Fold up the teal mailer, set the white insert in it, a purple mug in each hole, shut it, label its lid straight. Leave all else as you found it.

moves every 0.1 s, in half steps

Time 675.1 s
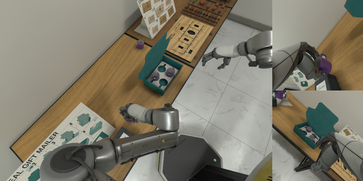C566 R602654355500600500410500544066t512510634i525592636m506592636r489543571e708617318 L488661287461591487579526444049t513482634i526418635m507416635r489453560e462581234

L557492588501528498500t502470493e532496567
L558494586501528498500t502470493e535496564
L556496585501528498500t502470493e536490562
L555498587501528498500t502470493e537492558
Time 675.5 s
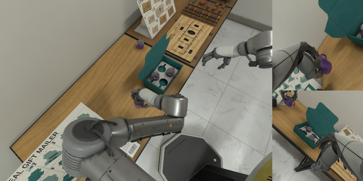C566 R602654355500600500410500544066t512510634i525592636m506592636r489543571e708617318 L500660307459591495566525429049t513482634i526418635m507416635r489453560e469580249

L555500587501528498500t502470493m500515497e537494553
L555502587503530500500t502470493e538498549
L555502587503530500500t502470493e539496547
L555504587502528497500t502470493m500515496e541494546
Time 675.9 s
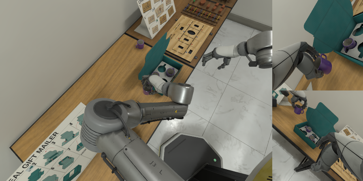C566 R602654355500600500410500544066t512510634i525592636m506592636r489543571e708617318 L513661327459591503549525417049t513482634i526418635m507416636r489453560e478579261

L553504585502528497500t502470493e540500540
L552502587503528500500t502470493e541500538
L552504587503528500500t502470493e542500537
L553504585502530497500t502470493e544500535
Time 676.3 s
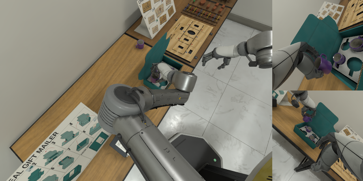C566 R602654355500600500410500544066t512510634i525592636m506592636r489543571e708617318 L525663348460591512531525408049t513482634i526418635m507416636r489453560e488579271

L553502585502530497500t502470493e545500534
L552502587502528497500t502470493e546510529
L551504586501528498500t502470493e550510530
L547512581503528500500t502470493e551520526
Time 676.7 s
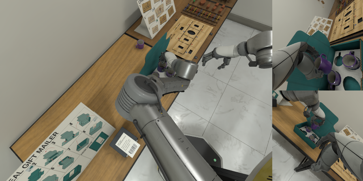C566 R602654355500600500410500544066t512510634i525592636m506592636r489543571e708617318 L536664368464591519510524404049t513482634i526418635m507416636r489453560e499580278

L542522574504524498500t502470492e552530521
L526540555502518497500t502470492e544544511
L510554533502512497500t502470493e536554505
L499556514t502470493e528554499
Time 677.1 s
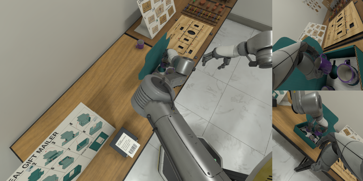C566 R602654355500600500410500544066t512510634i525592636m506592636r489543571e708617318 L542674379467592523500525403049t513482634i526417635m507416636r489453560e510587282

L492548504503502500500t502470493
L494528498t502470493
Lt502470493
L498500496t502470493
